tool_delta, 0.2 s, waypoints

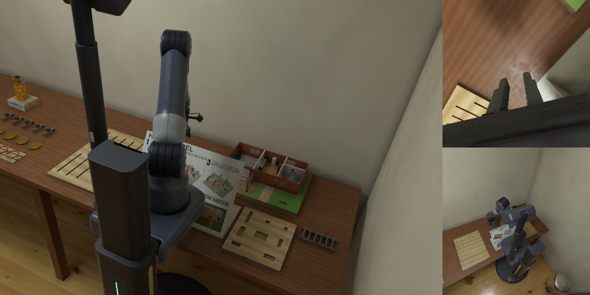R -108 942 1332, 1 100 0, 49 0 -87, 26. Base. Camera 1062, 5 57 82, 100 -8 0

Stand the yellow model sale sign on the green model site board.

R463461500500499487500 B500500500
